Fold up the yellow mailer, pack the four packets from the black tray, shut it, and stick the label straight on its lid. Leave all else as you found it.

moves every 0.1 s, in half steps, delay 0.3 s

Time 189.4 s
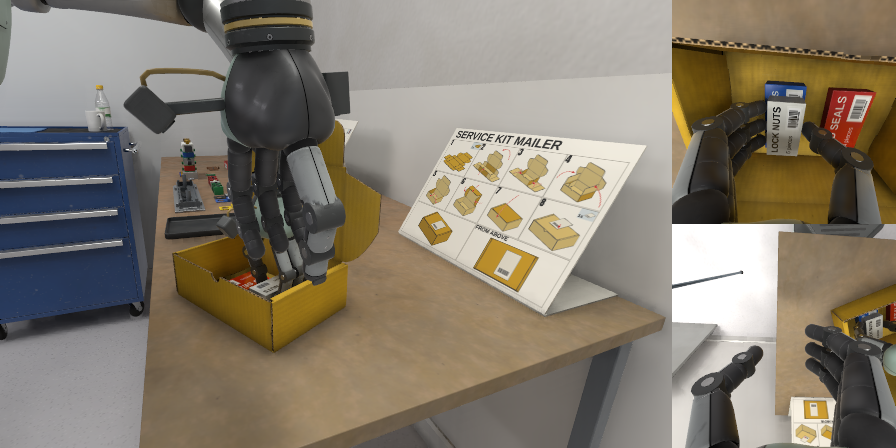C517 R490525325509599506449500586049t500466645i523532646m500533647r477533647e472444252 L476564383500600500422500562043t500531644i523470647m500470646r477470647e439456437

hold
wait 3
L496476500
L495438498e501458506
L484414504500502500500e496438518
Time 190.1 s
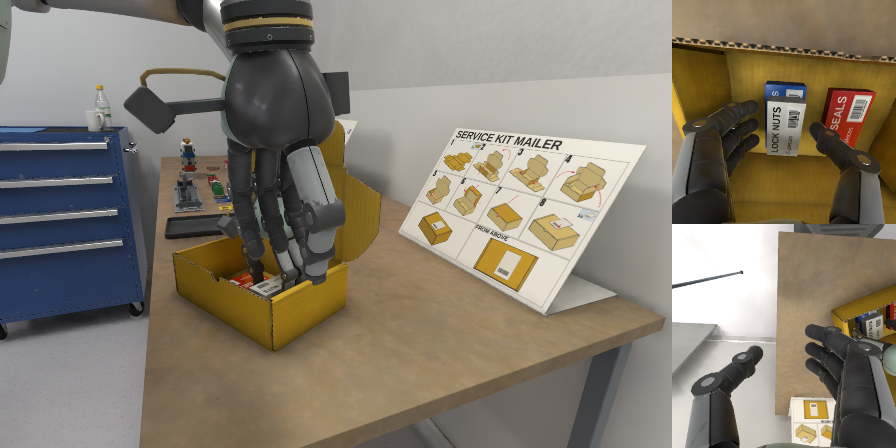C517 R490525325509599506449500586049t500466645i523532646m500533647r477533647e472444252 L476564383500600500422500562058t500539645i523463646m500463646r477463646e439456437

L461414520500508500500
L431434541502514499500
L404466563503518498500
L389486576503522498500e459476587
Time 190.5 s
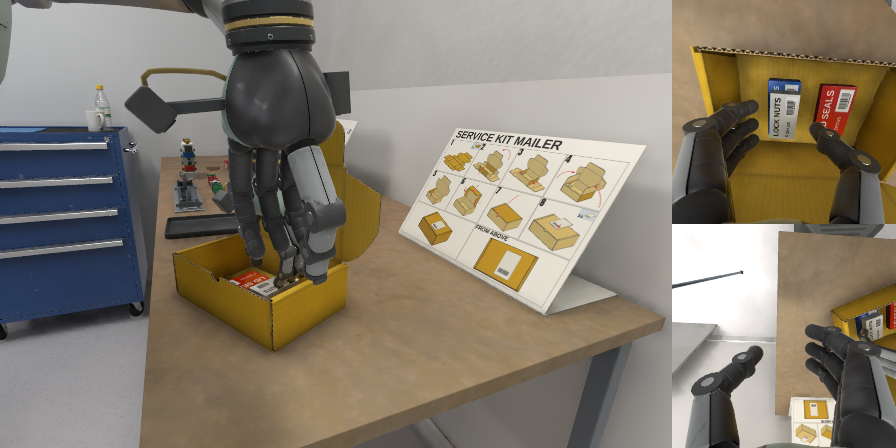C517 R490525325509599506449500586049t500466645i523532646m500533647r477533647e472444252 L475553383500600500422500563059t500539645i523463646m500463646r477463646e439448439

L385492581502524499500e452478586
L386494582502530499500e444480589
L391494584502538499500e438484585
L402496582500548500500e429488586
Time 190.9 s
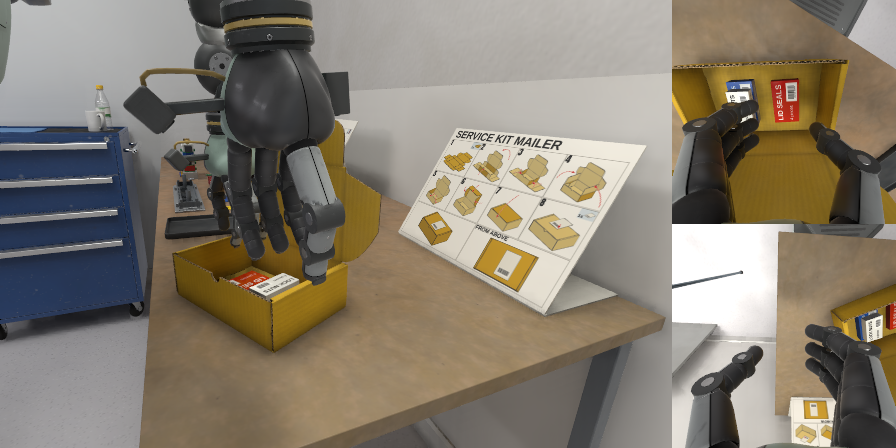C517 R490525325509599506449500586049t500466645i523532646m500533647r477533647e472444252 L457544396503600502431500572059t500539645i523463646m500463646r477463646e432439456

L419498577500554500500e424490581
L430498576501558502500e421494572
L435498576499560503500e408494572
L442500576499560503500
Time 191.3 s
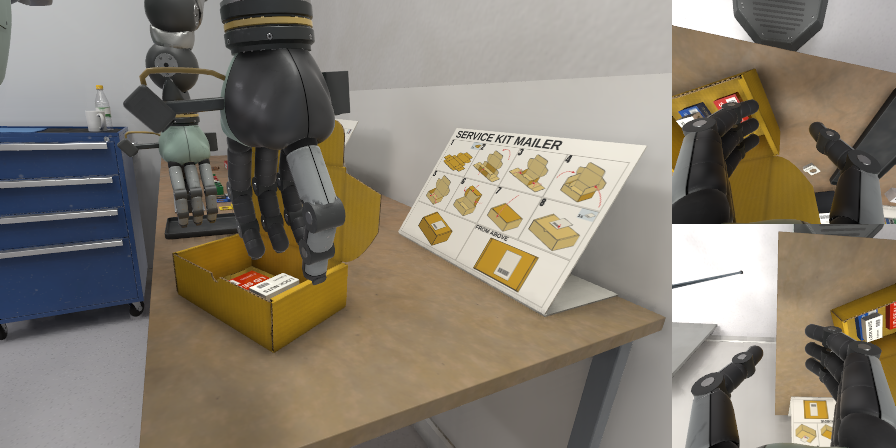C517 R490525325509599506449500586049t500466645i523532646m500533647r477533647e471444252 L434543414505600502455501589059t500539645i523463646m500463646r477463646e418436476

L455500580500558500500
L480502591500558500500e379526558
L512504603500556500500
L540506613501552502500
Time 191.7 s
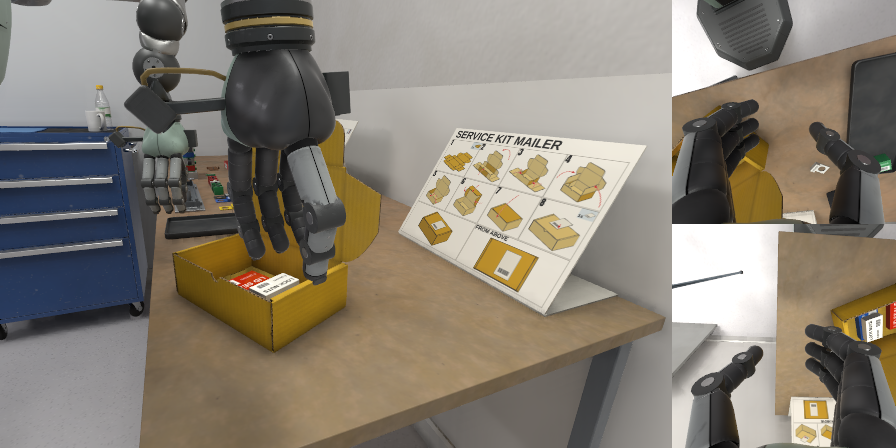C517 R490525325509599506449500586049t500466645i523532646m500533647r477533647e471444252 L421543431504600500497500600059t500539645i523463646m500463646r477463646e398434492

L562506607501544502500
L575506605503540501500
L576506604503538501500e513512499
L576506604502538499500e527512494
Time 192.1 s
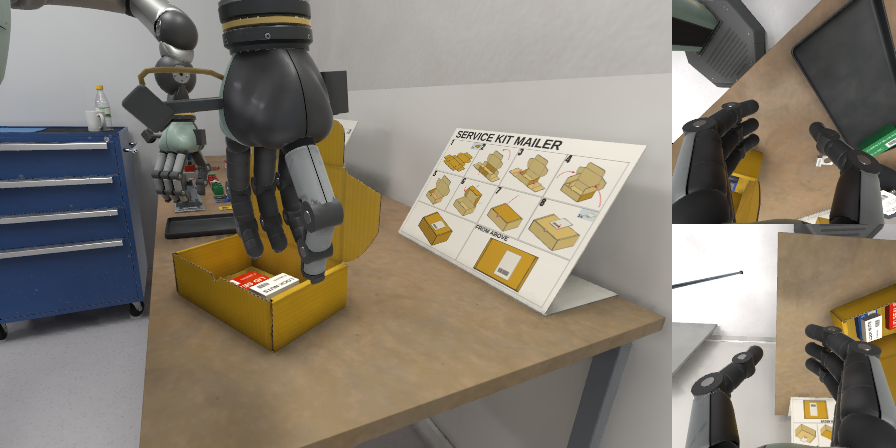C517 R490525325509599506449500586049t500466645i523532646m500533647r477533647e471444252 L422544453503600499537500593059t500539645i523463646m500463646r477463646e375438501

L574508603502538499500e538504490
L573510601503536498500e552500482
Re502498503 L574514591504532500500
L573524574503524501500
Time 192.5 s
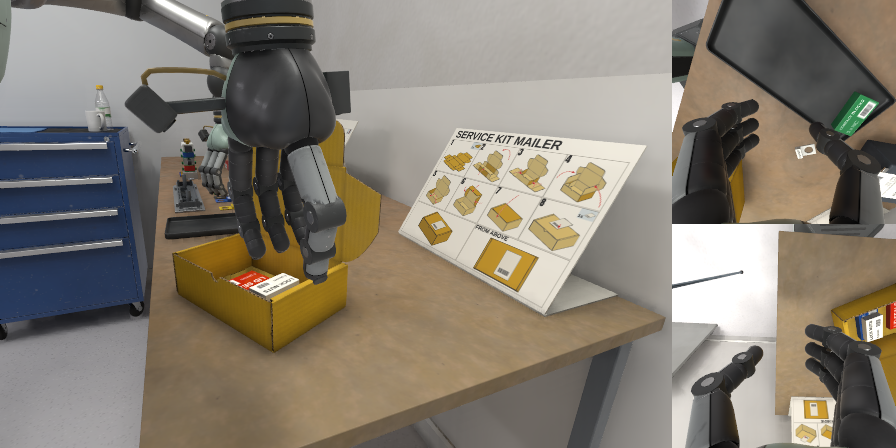C517 R490525325509599505449500586049t500466645i523532646m500533647r477533647e472444252 L438545476501600498562501579059t500539645i523463646m500463646r477463646e376440501

L569538546502512499500
L547540522
L520518507
L501502502
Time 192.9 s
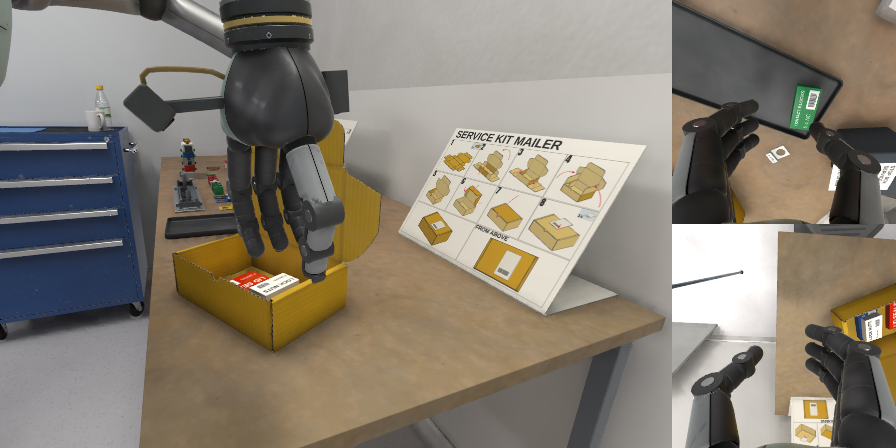C517 R490525325509599505449500586049t500466645i523532646m500533647r477533647e471444252 L454549495499600499578501562059t500539645i523463646m500463646r477463646e389440497

hold
hold
L495524503500502500500e501532502
L490550506
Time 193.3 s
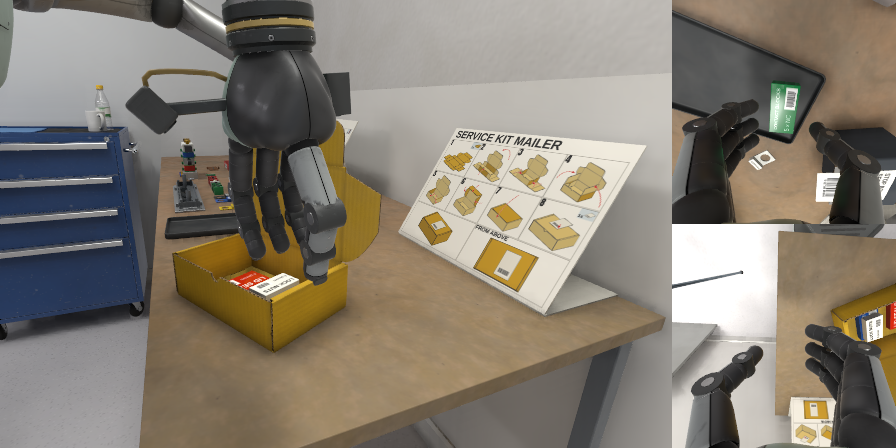C517 R490525325509599505449500586049t500466645i523532646m500533647r477533647e471444251 L461554498500600500579500561059t500539645i523463646m500463646r477463646e396444494

L486556508
L490546506
L492540502
L495530498
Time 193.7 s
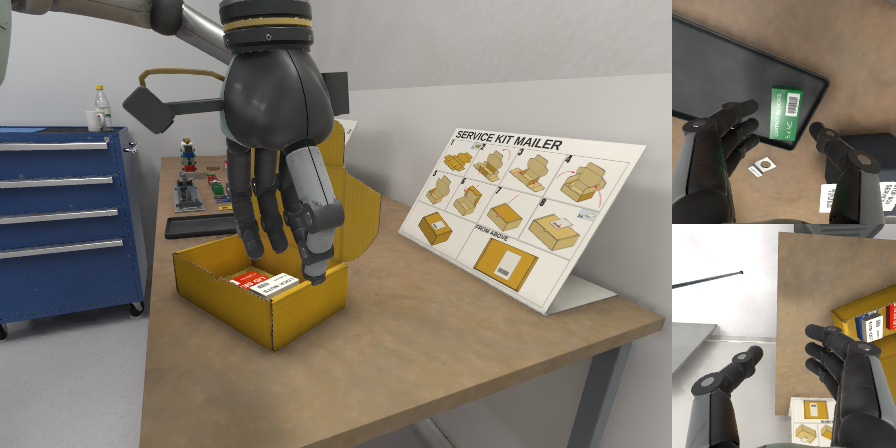C517 R490525325509599506449500586049t500466645i523532646m500533647r477533647e471444251 L460560499499600500580501560059t500539645i523463646m500463646r477463646e395449494

L497516499
hold
hold
hold
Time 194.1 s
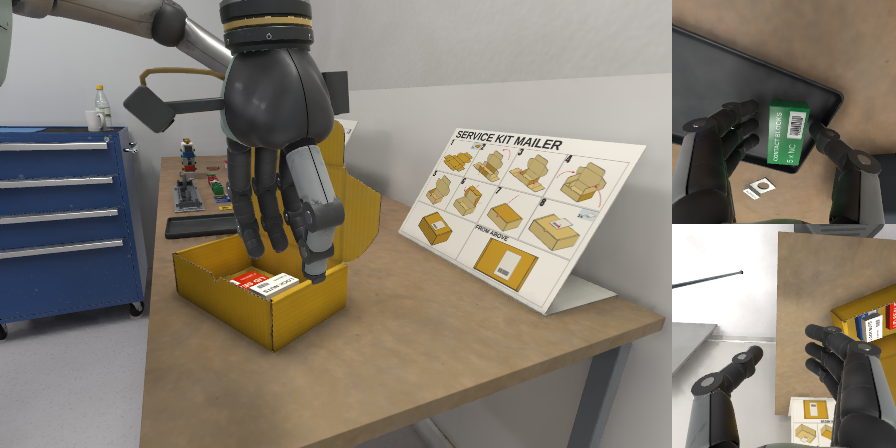C517 R490525325509599505449500586049t500466645i523532646m500533647r477533647e471444251 L458569500499600500580501560058t500539645i523463646m500463646r477463646e396455494

Lt500497500i500503500m500503500r500503500
Lt500493500i500507500m500507500r500507500
Lt500490500i500510500m500510500r500510500
Lt500488500i500512500m500512500r500512500
Lt500488500i500512500m500512500r500512500
Lt500495499i500503499m500503499r500503499
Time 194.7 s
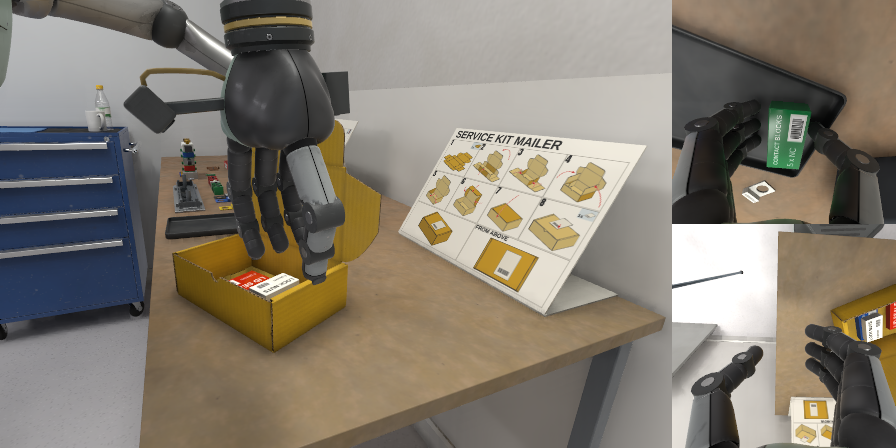C517 R490525325509599505449500586049t500466645i523532646m500533647r477533647e471444252 L458569500500600500580500560051t500535645i523467646m500466646r477467647e396455493

Lt500483495i500507498m500506498r500507498
L497500499t500472489i500512496m500512496r500512496
Lt500469486i500515495m500515495r500515495
Lt500469487i500518495m500517495r500518495
hold
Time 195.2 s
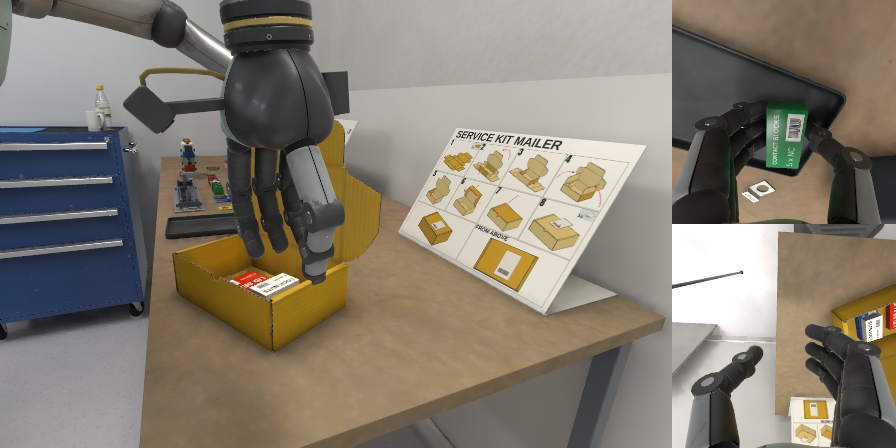C517 R490525325509599506449500586049t500466645i523532646m500533647r477533647e471444252 L458569500500600500580500560038t500529645i523474646m500474646r477474647e396455494

hold
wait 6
L497484499
L497458499
L488430495
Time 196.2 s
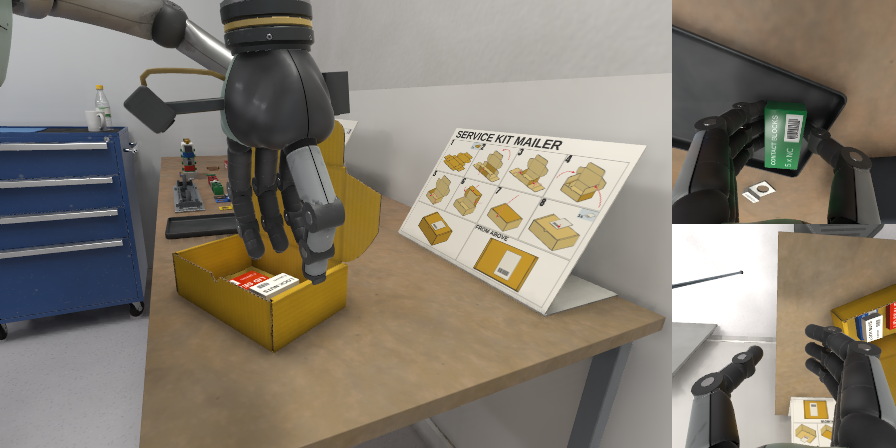C517 R490525325509599505449500586049t500466645i523532646m500533647r477533647e471444251 L458569500500600500580500560036t500527644i523474646m500474646r477474646e396455493

L468406488
L448402472499496498500
L431414447499486498500
L423442419498476501500e433470519
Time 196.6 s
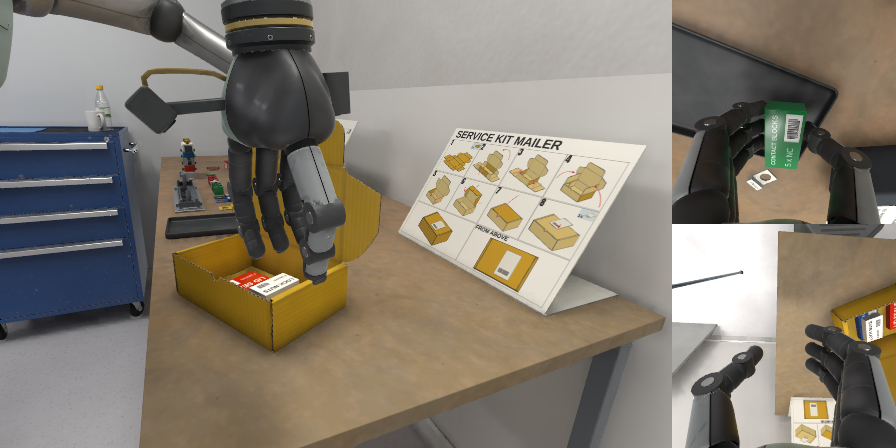C517 R490525325509599505449500586049t500466645i523532646m500533647r477533647e471444251 L458561499500600500580500560036t500527644i523474646m500474646r477474647e393450495

L422472397498466501500
L421492384498460501500
L420500382497460499500
L417500381496460500500
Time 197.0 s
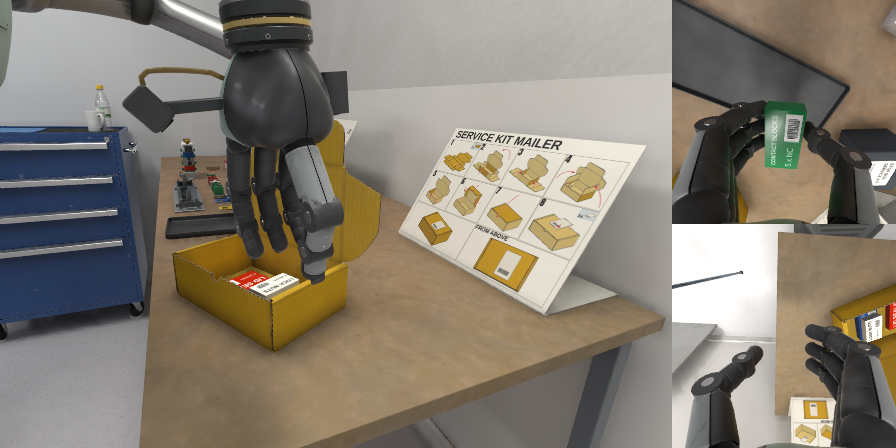C517 R490525325509599506449500586049t500466645i523532646m500533647r477533647e471444251 L444544489501600500574499568036t500527644i523474646m500474646r477474647e377441501

L421498384496458500500e506502499
L430498383498454501500e539502492
L449498380498448501500e574506481
L479500388498444501500e605506466
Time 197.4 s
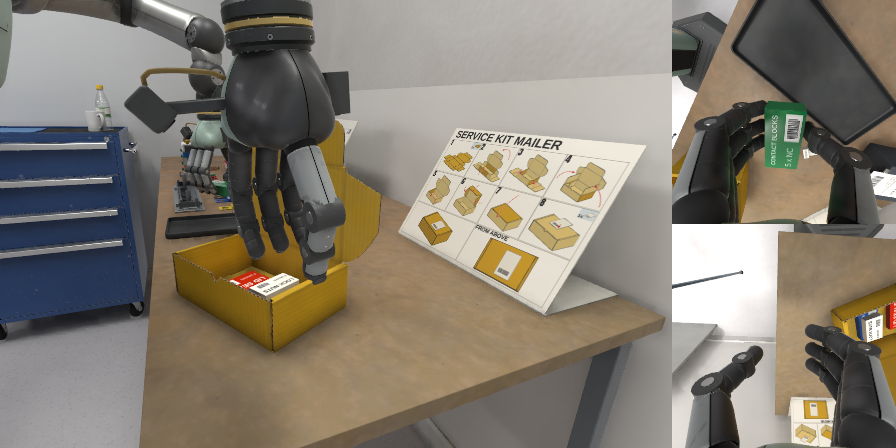C517 R490525325509599506449500586049t500466645i523532646m500533647r477533647e471444252 L428543464503600500550499586036t500527644i523474646m500474646r477474647e370443503

L510498403500442500500
L536498413500440500500
L552498421500440500500e618480427
L559500426500440500500e606474423
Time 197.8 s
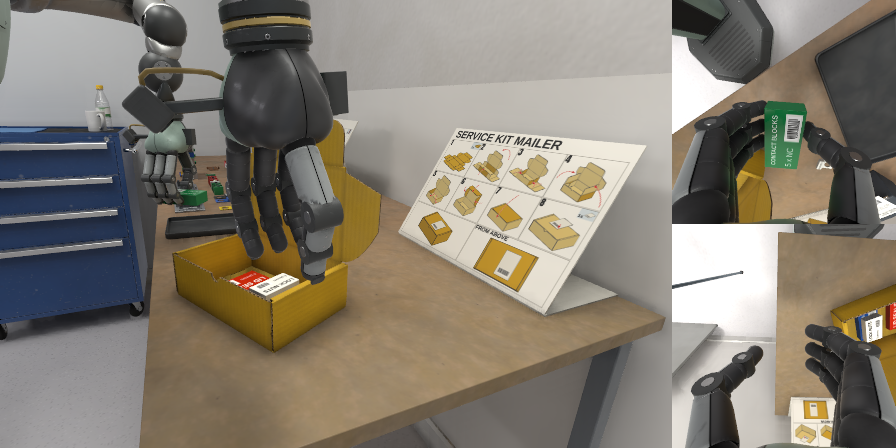C517 R490525325509599505449500586049t500466645i523532646m500533647r477533647e472444252 L418543439504600500515499599036t500527644i523474646m500474646r477474647e385444499

L563498428499440498500e586488424
L567500423499440498500e577498425
L576502423498442501500e573488413
L584504421497446504500e566494413
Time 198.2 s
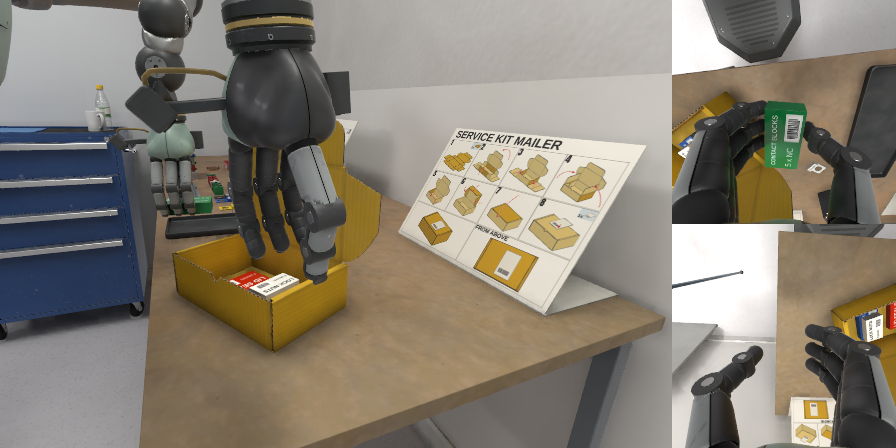C517 R490525325509599505449500586049t500466645i523532646m500533647r477533647e472444252 L428543421504600502472499596036t500527644i523474646m500474646r477474647e410441484

L590508422496454505500e555514421
L573524438495466503500e538532442
L555550463496480500500e527542458
L531552482499492498500
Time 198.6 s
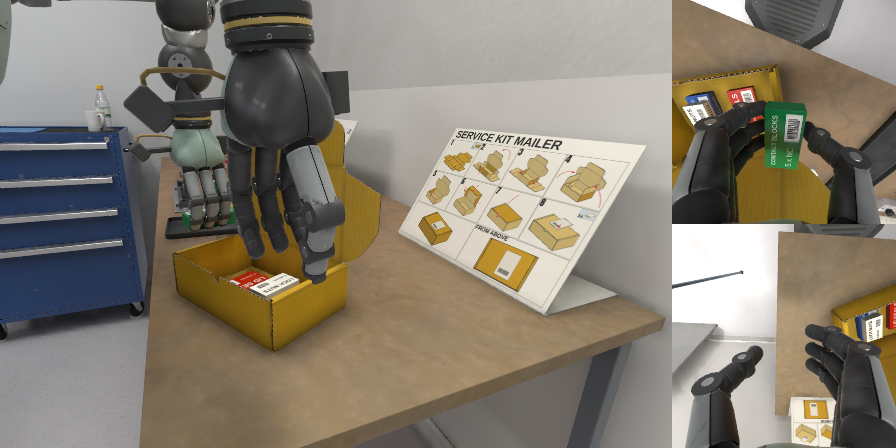C517 R490525325509599505449500586049t500466645i523532646m500533647r477533647e471444252 L445544403502600502434500575036t500527644i523474646m500474646r477474647e427439465

L510526497
L498504501
hold
hold
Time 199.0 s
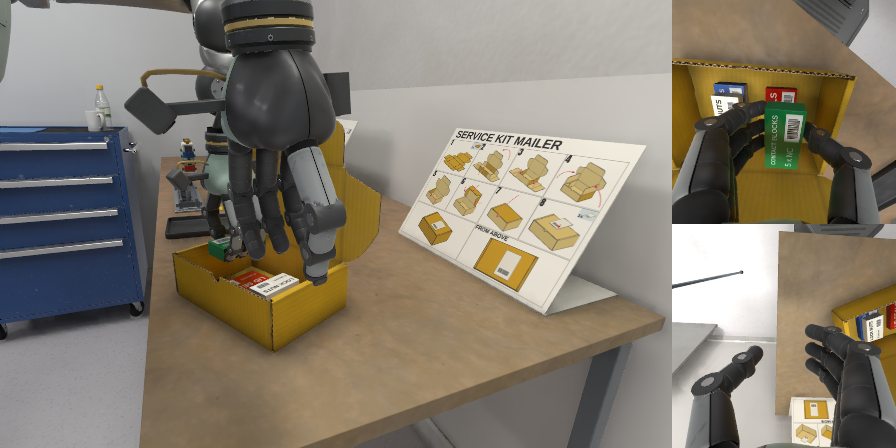C517 R490526325509599505449500586049t500466645i523532646m500533647r477533647e472443252 L458552393499600500422499562036t500527644i523474646m500474646r477474647e433447454

L499520503
L499542503
L498546501
L498536501
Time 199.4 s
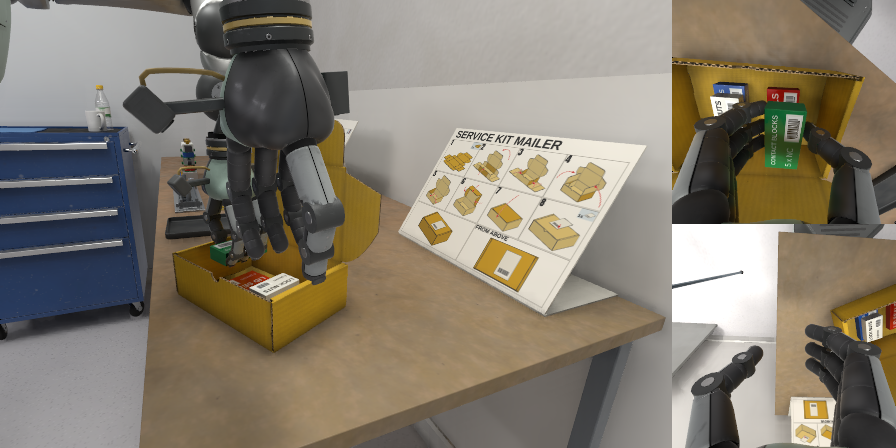C517 R490525325509599506449500586049t500466645i523532646m500533647r477533647e472443252 L458553393500600500422500562036t500527644i523474646m500474646r477474647e433448454

L497528502
L497522502
L497512499
hold
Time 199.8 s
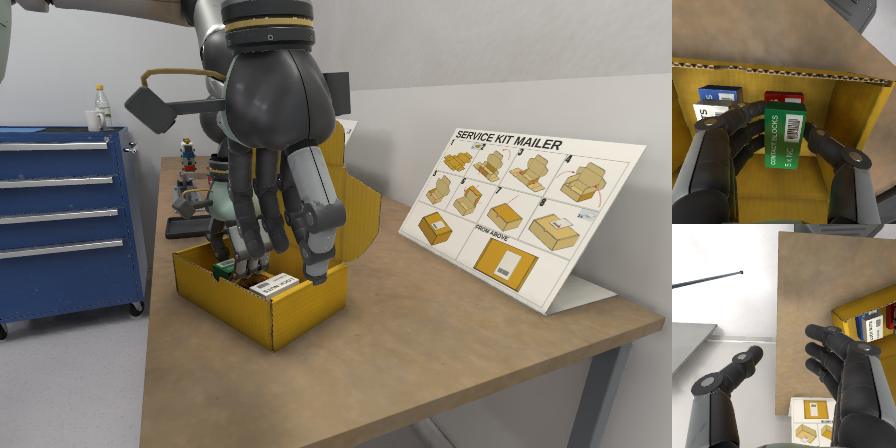C517 R490525325509599506449500586049t500466645i523532646m500533647r477533647e472443252 L459562393500600500422500562036t500527644i523474646m500474646r477474647e434454453

hold
hold
Lt500485496i500509498m500509498r500510498
Lt500501500i500501500m500501500r500501500
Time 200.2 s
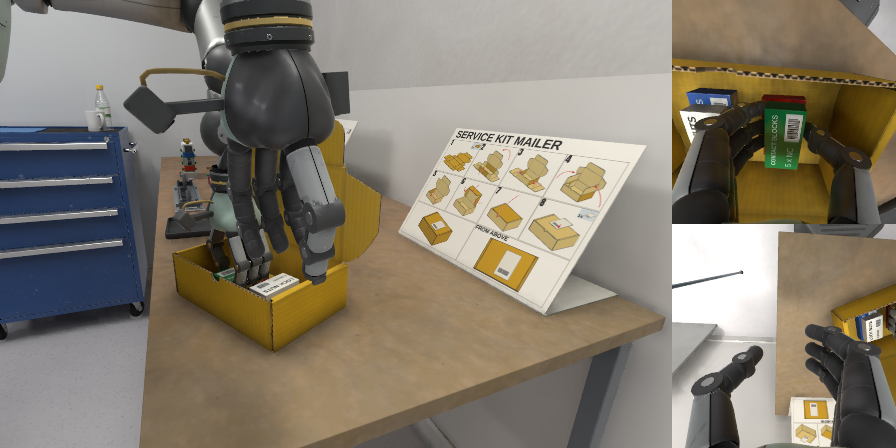C517 R490525325509599506449500586049t500466645i523532646m500533647r477533647e472443252 L458565393500600500422500562036t500527644i523474646m500474646r477474647e434456452

Li500499500m500499500r500499500
hold
Lt500499500i500499500m500499500r500499500
Lt500500499i500499500m500499500r500499500
Lt500504500i500495500m500495500r500495500
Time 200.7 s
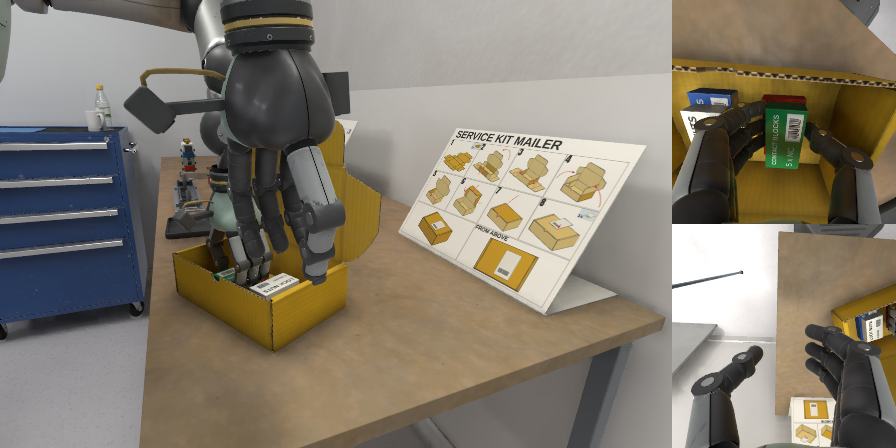C517 R490525325509599506449500586049t500466645i523532646m500533647r477533647e472443252 L458565393500600500422500562040t500530645i523473647m500473647r477473647e434456452

Lt500508500i500493500m500493500r500492500
hold
Lt500504501r500496500
L497500502
hold
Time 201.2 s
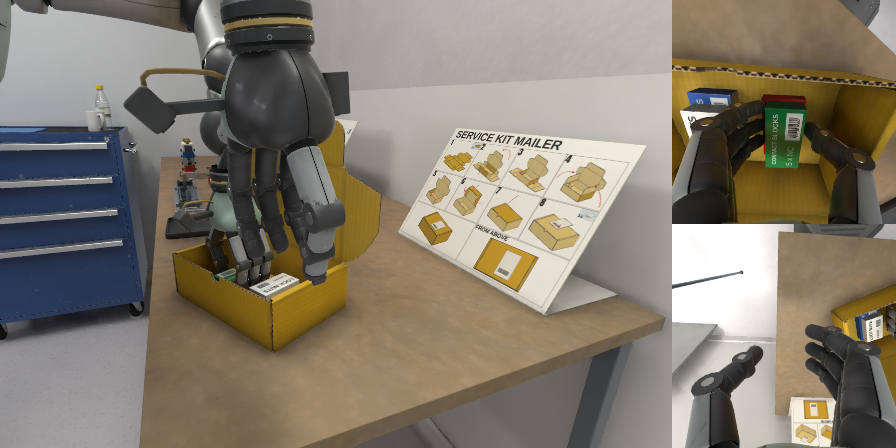C517 R490525325509599506449500586049t500466645i523532646m500533647r477533647e472443252 L458565393500600500422500562046t500533644i523468647m500469647r477469647e434456452

hold
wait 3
L497476499
Re501502502 L496440497e498458505
L490412499e496440514
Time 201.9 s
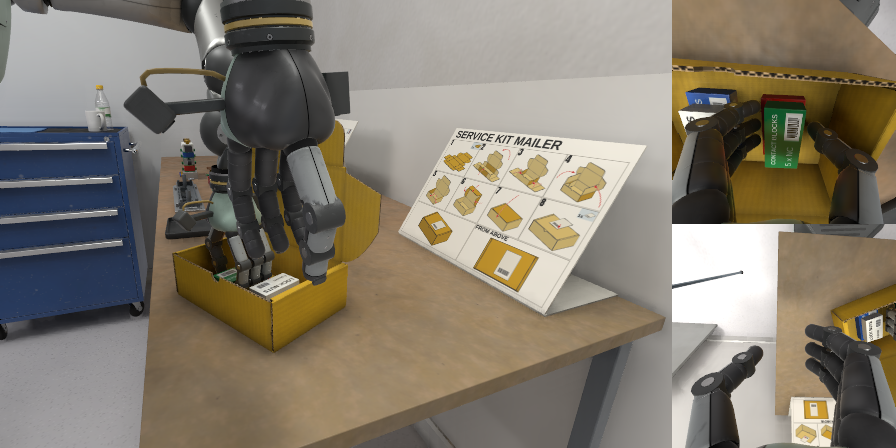C517 R490525325509599506449500586049t500466645i523532646m500533647r477533647e472443252 L458566394500600500422500562054t500537645i523465647m500465647r477465647e434456453

L481404504500504500500e490436519
L460414522502514499500
L426434553506526499500
L401454574506536499500
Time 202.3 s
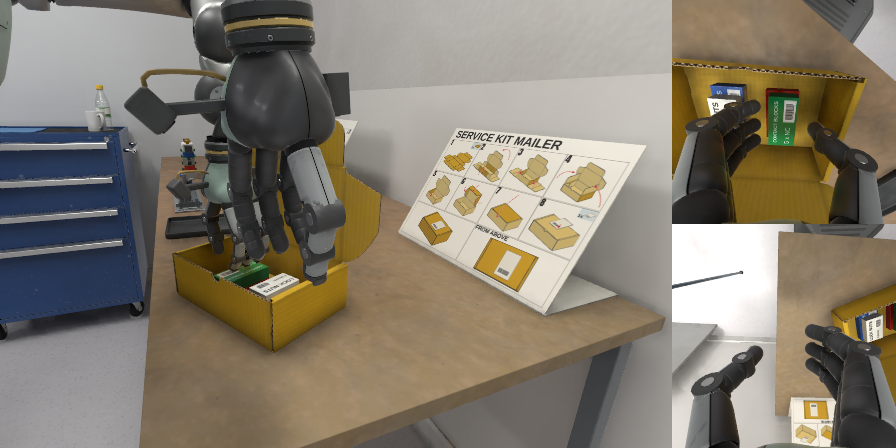C517 R490526325509599506449500586049t500466645i523532646m500533647r477533647e472444252 L457552393501600500422500563054t500537645i523465647m500465647r477465647e433449454

L396464581505542497500e443460573
L403468589506548499500e431458578
L419472593505552502500e419468580
L435476596504556503500e403478584
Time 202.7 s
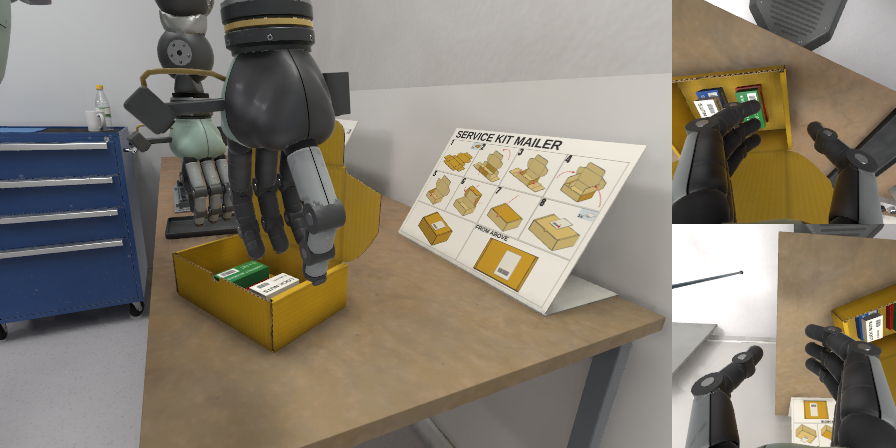C517 R490525325509599506449500586049t500466645i523532646m500533647r477533647e472443252 L441539405503600503437499578054t500537645i523465647m500465647r477465647e426437465

L446478597502558503500e388484583
L457482595502558503500e384490572
L469482588502558503500
L483484580502560503500
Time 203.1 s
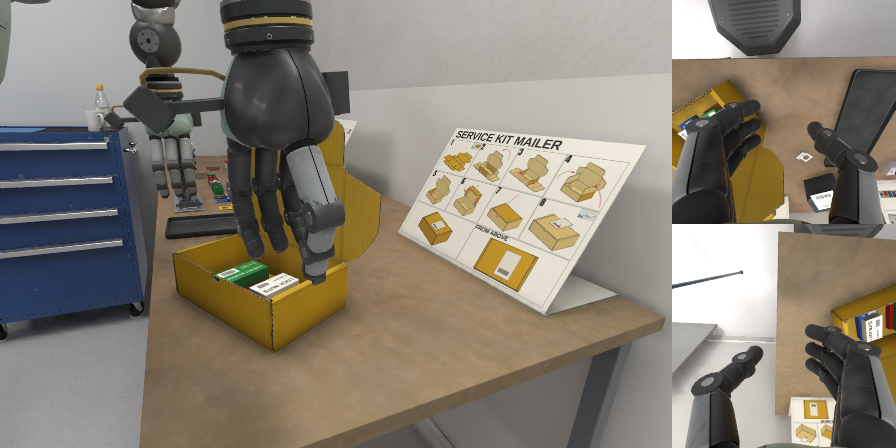C517 R490525325509599506449500586049t500466645i523532646m500533647r477533647e471444252 L425533426505600505473496596054t500537645i523465647m500465647r477465647e408430483

L494486575504558503500
L499488556504546503500
L500494525
hold
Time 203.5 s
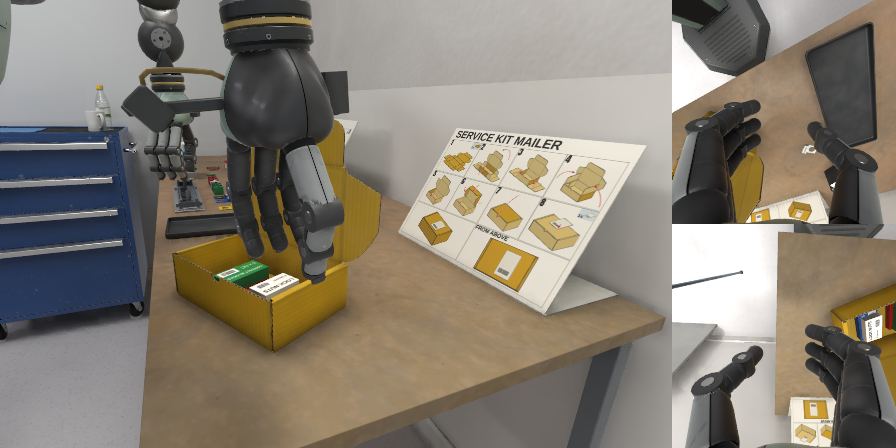C517 R490525325509599506449500586049t500466645i523532646m500533647r477533647e471444252 L420529445505600505517495598054t500537645i523465647m500465647r477465647e383429497

L499498498500500500500
hold
hold
B499498502
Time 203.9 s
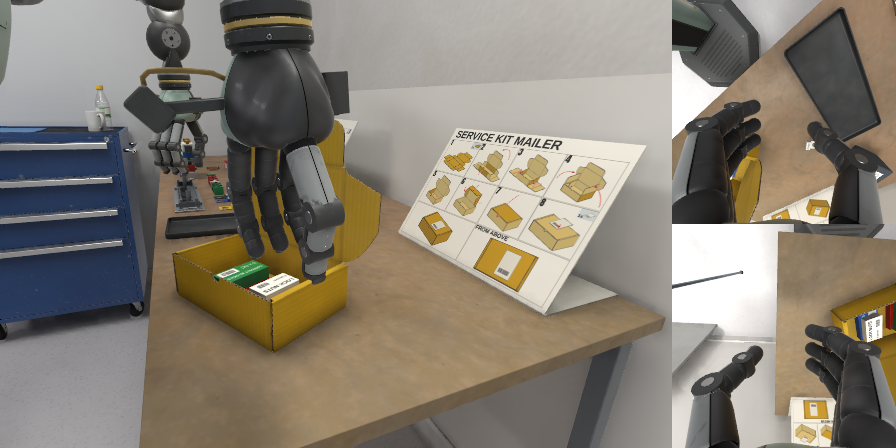C517 R490525325509599505449500586049t500466645i523532646m500533647r477533647e471444252 L420528450504600505531494595054t500537645i523465647m500465647r477465647e375429499

B495492507
B489482515
B482472523
B477463530
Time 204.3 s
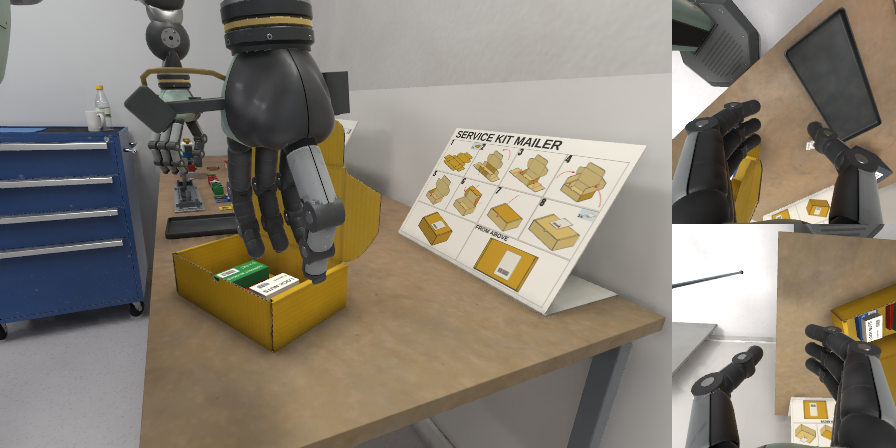C517 R490525325509599505449500586049t500466645i523532646m500533647r477533647e472444252 L420528450504600505531494595054t500537645i523465647m500465647r477465647e374429499

B473456535
B470451540
B468446544
B467443546
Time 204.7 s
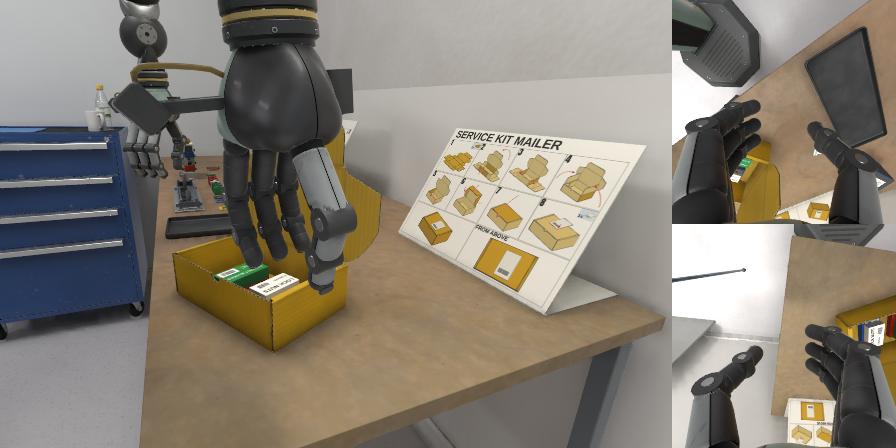C517 R491525319509599506442500582049t500466645i523532646m500533647r477533647e477444245 L412528438504600505524494597054t500537645i523465647m500465647r477465647e365429486

B466443546
B466444546
B469447544
B471451540
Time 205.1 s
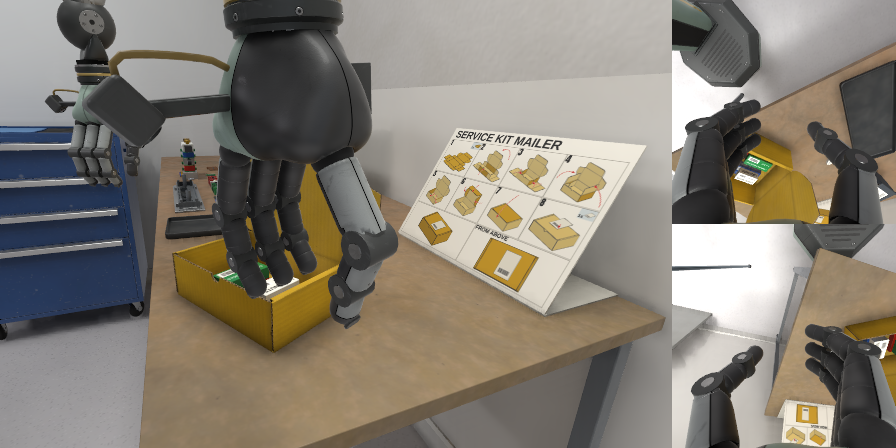C517 R495525309508599507432500573049t500466645i523532646m500533647r477533647e491444234 L400528416503600506511494599054t500537645i523465647m500465647r477465647e348429459

B474457536
B478464530
B483472523
B488481516
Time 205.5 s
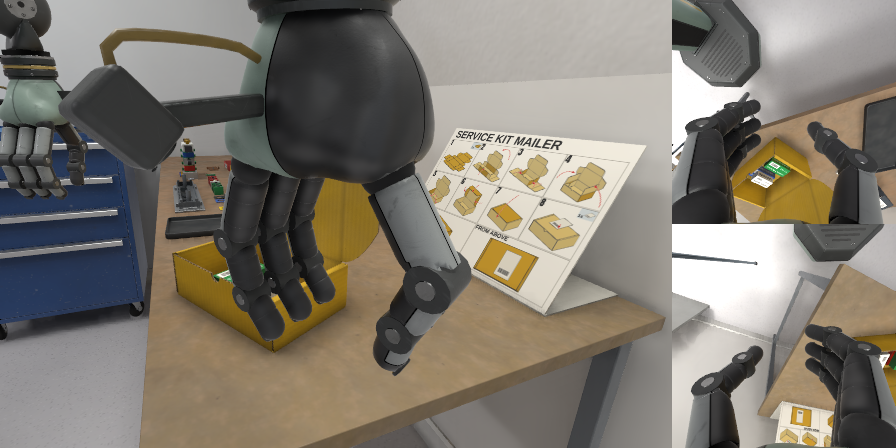C517 R500525299507599508423500564049t500466645i523532646m500533647r477533647e506444225 L392528393502600506498494600054t500537645i523465647m500465647r477465647e334429428

B494492507
hold
hold
hold
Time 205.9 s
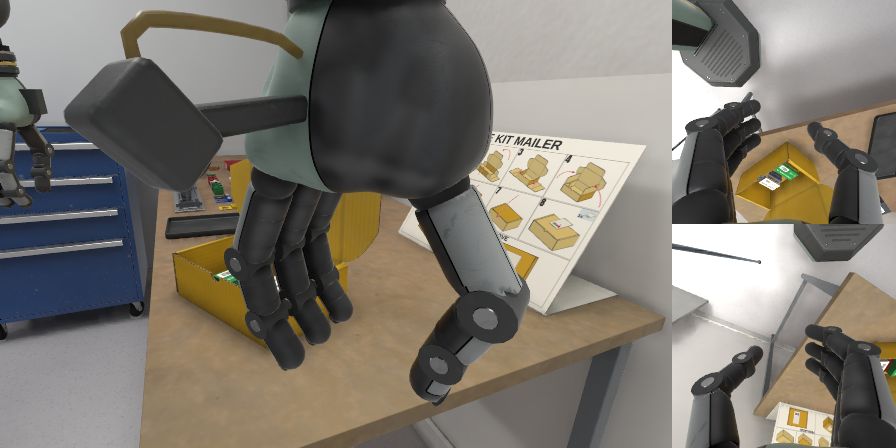C517 R503525294506599509419500559049t500466645i523532646m500533647r477533647e514444221 L389528382502600507491493599054t500537645i523465647m500465647r477465647e328429410

hold
hold
hold
hold
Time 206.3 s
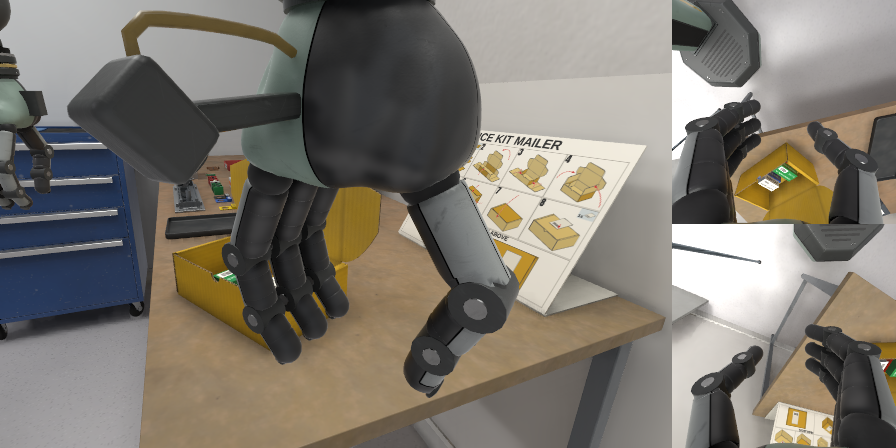C517 R502525295506599508419500559049t500466645i523532646m500533647r477533647e514444220 L389528383502600506491494599054t500537645i523465647m500465647r477465647e328429410

hold
hold
R493486533499476498500m500499499r500499499 L526480522500514500500t500499500i500501500m500501500r500501500
R490474565496450497500t500504500i500496500m500495499r500495499e522448580 L554460543500528500500t500495500i500504500m500504500r500504500
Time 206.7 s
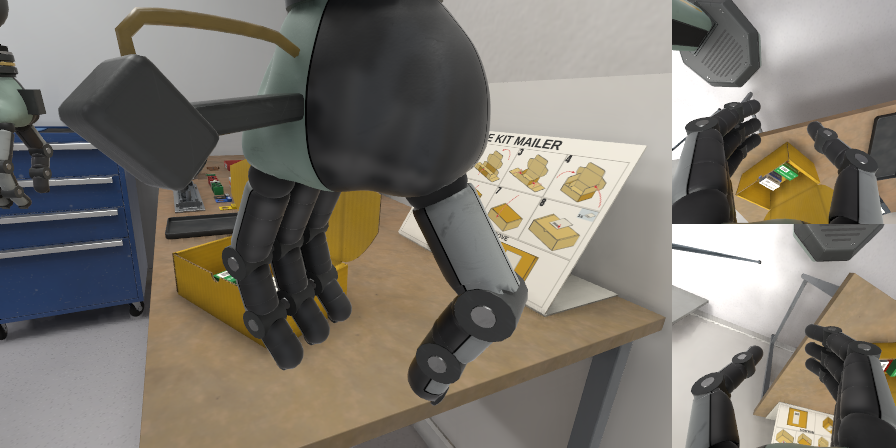C517 R503525295506599509419500559049t500466645i523532646m500533647r477533647e514444220 L389528382502600507492494599054t500537645i523465647m500465647r477465647e328429410

R490470581495442496500m500495500r500495500e518428598 L567454554500534500500i500505500m500505500r500505500e532470496
R493468582495442496500t500505500i500496500m500496500r500496500e508426596 L566456557500536500500t500494500i500505500m500505500r500505500e537452488
R488468578495442496500t500501500i500500501m500500501r500500501e502440590 L563454554502534499500t500494500i500505500m500505500r500506500e538450486
R487466576495442496500t500509498i500496499m500496499r500496499e497452589 L563452552502534499500t500496499i500502500m500502500r500502500e540464489
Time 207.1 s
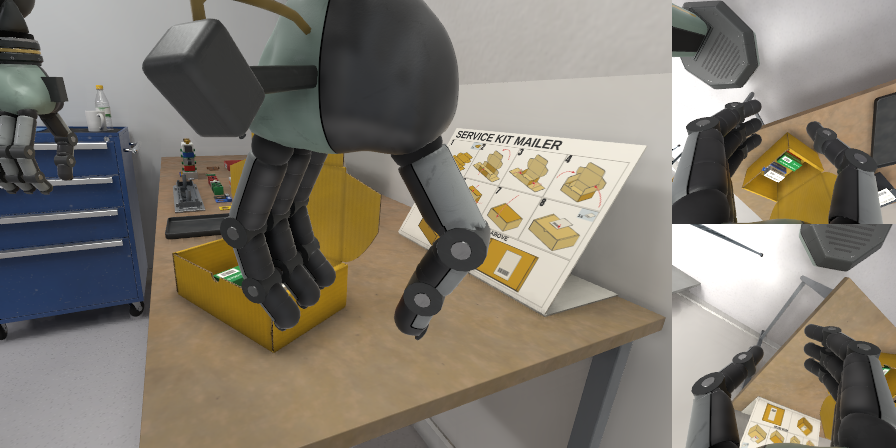C517 R502522304506599509408502538045t500467645i523531646m500530646r477530646e517439228 L397523388502600506505494600050t500535645i523467647m500467647r477467647e330427409

R488468578496442497500t500501500i500499500m500499500r500499500e493462586 L562458550502532499500t500486496i500507498m500507498r500507498e544476493
R490468581496440497500t500503500i500498500m500498500r500498500e490466584 L567462554502532499500t500498500i500503500m500502500r500502500
R491470578495442496500t500511497i500494499m500493499r500493499e486470581 L565470555500528500500t500491498i500505499m500505499r500505499
R492470580495442496500t500500501i500500501m500499500r500499500e482472579 L564478553500524500500t500504502i500499501m500499501r500499501
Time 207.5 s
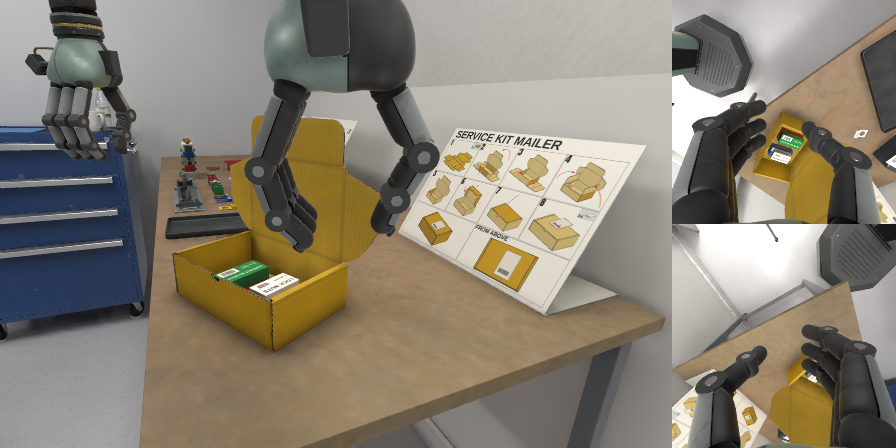C517 R500515322505600507400505495036t500473644i523528646m500527646r477527646e518425248 L411513400503600505531494595040t500529645i523471647m500472647r477472647e338418407

R497472589496442497500i500500501m500501500e474472585 L564486553500522500500t500504501
R505478596496446497500t500494502i500502501e468478591 L563494552498520501500t500505501
R521486603497456499500e465488597 L564500553499516503500
R537498608496468500500t500498500e460502605 L563506552499514503500
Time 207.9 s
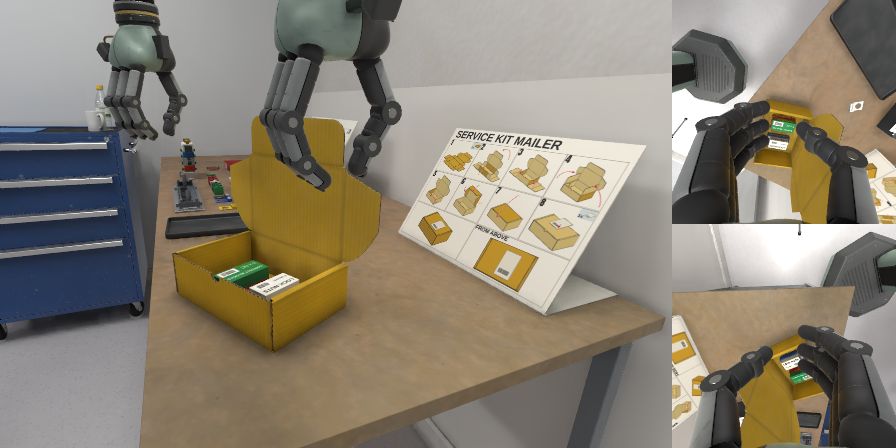C517 R498509340504600505412506452029t500477644i523525646m500523646r477524646e514418266 L426507412504600504549495587031t500524644i523475646m500475646r477475646e350414405

R549508608495476503500e453512609 L562512545498512501500
R550512602497480502500 L556516539500508500500
R538520589498486501500 L550520532500506500500
R521530571500492500500 L541522525500504500500
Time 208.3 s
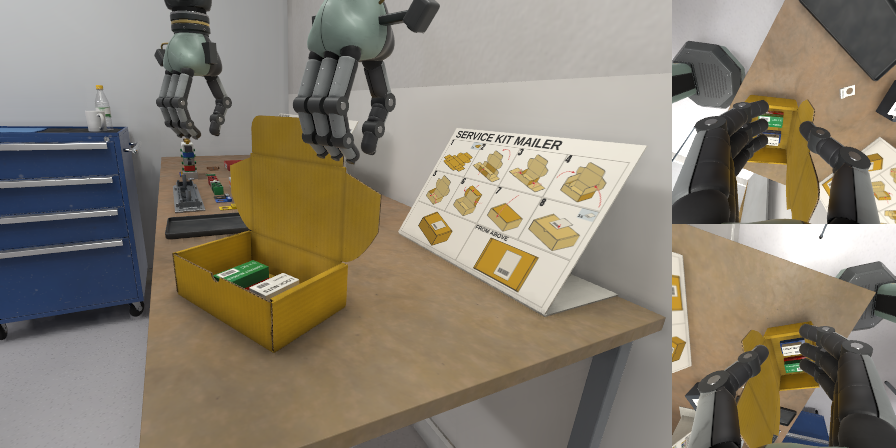C517 R504507363502600502431503428035t500472645i523526647m500526646r477525646e507415287 L440508423502600502560498580036t500528645i523474647m500474647r477474647e367415402

R510520538 L523512512
L507502501502502499500
R497498495
hold
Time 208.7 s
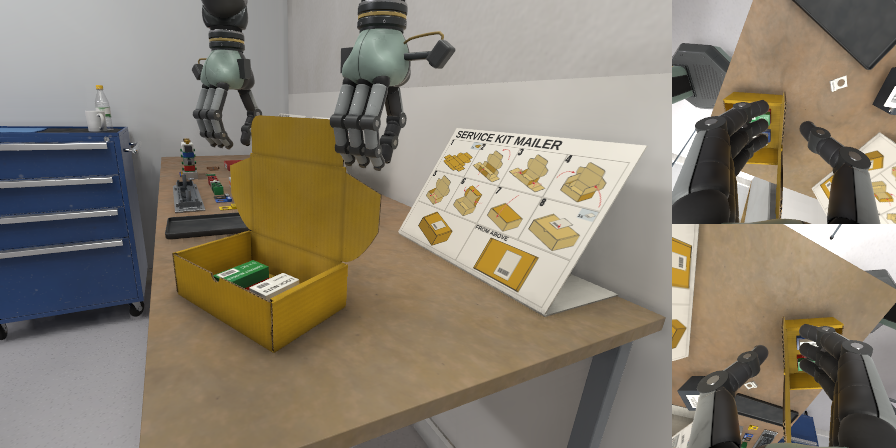C517 R512513381500600500438500422036t500472645i523526647m500526646r477525646e496421308 L451513430501600500563499578036t500528645i523474647m500474647r477474647e382421398

hold
hold
R501502497 L500502500
hold
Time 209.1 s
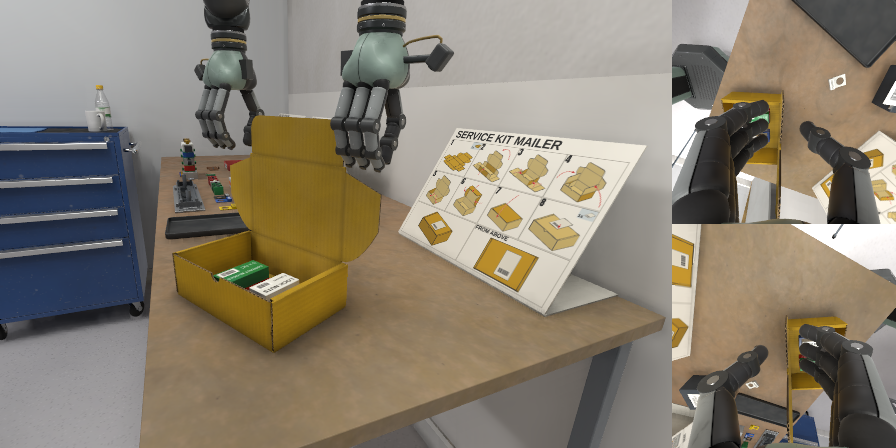C517 R512513381500600501438501422036t500472645i523526647m500526646r477525646e495422309 L451512430501600501564498577036t500528645i523474647m500474647r477474647e383422397

R500500496
hold
hold
hold
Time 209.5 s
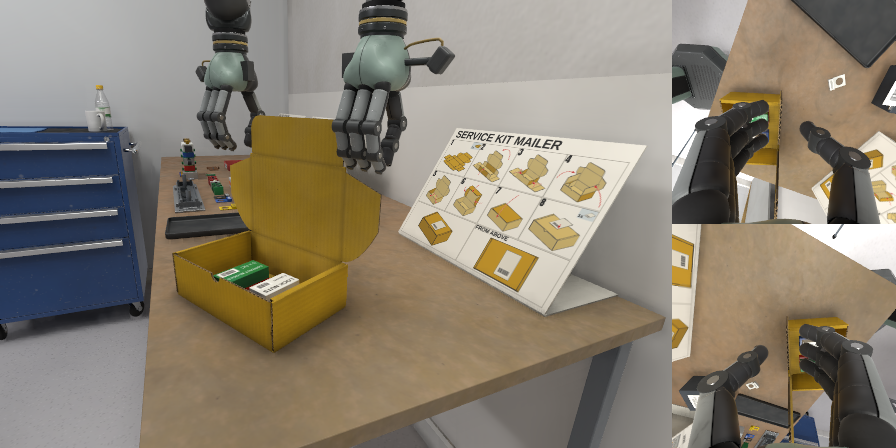C517 R512513381500600501437501422036t500472645i523526647m500526646r477525646e495422309 L452513431501600501564499577036t500528645i523474647m500474647r477474647e384422397

R495518496500502500500t500504500i500496500m500497500r500497500 L497520495500498500500t500497500i500504500m500504500r500504500
R491538496502504499500t500505500i500494500m500496500r500496500 L497540490502496499500t500495500i500505500m500505500r500506500
R491542496t500505500m500496500r500496500 L500542491502496499500i500505500m500505500
R495532498t500505500i500494500m500496500r500496500 L500532496t500495500i500506500m500505500r500506500
R497524499500502500500t500505500i500494500m500496500r500496500 L500526496t500495500i500505500m500505500r500506500
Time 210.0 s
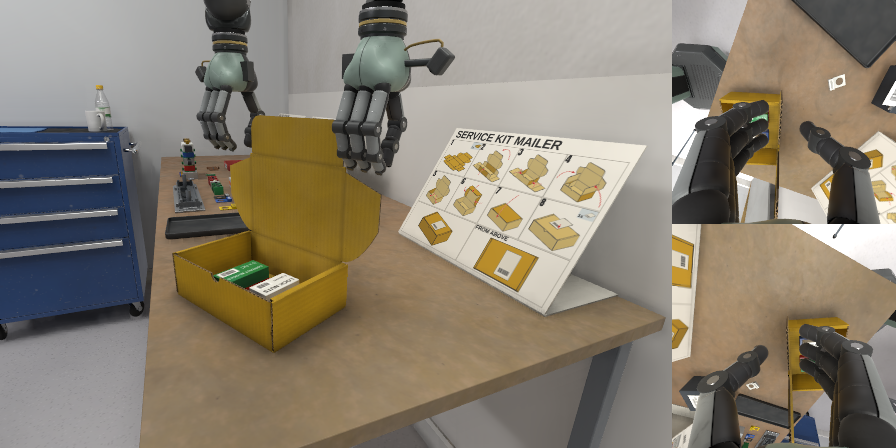C517 R512515381501600501437501422035t500473645i523526647m500525646r477525646e495423309 L452514430501600501563499578035t500527645i523474647m500474647r477474647e384423398

R496520497t500505500i500494500m500496500r500496500 L498520497t500495500i500506500m500505500r500506500
R496520497t500505500i500494499m500496500r500496500 L498520497t500495500i500506500m500505500r500506500
R497518499t500505500i500494499m500496500r500496500 L498518497t500495500i500506500m500505500r500506500
R497510499t500505500i500494500m500496500r500496500 L500510496t500495500i500506500m500505500r500506500
